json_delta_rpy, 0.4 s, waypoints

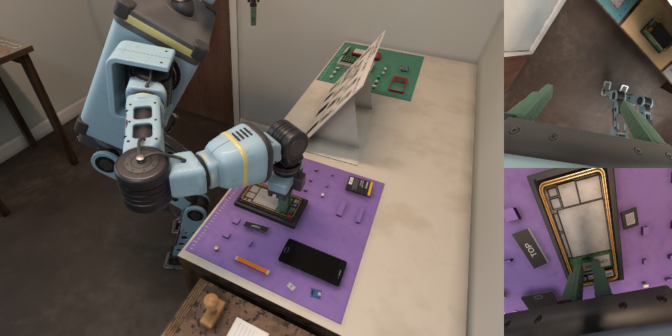R 422 -447 31, 4 -2 -100, 46 89 0, 16. L 345 429 209, 0 0 -100, 0 -100 0, 110. Base. Camera 332 -1022 689, 0 74 -68, 100 0 0

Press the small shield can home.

{"right": {"position": {"x": 0.0, "y": 0.0, "z": 4.0}, "grip": 0.19}}
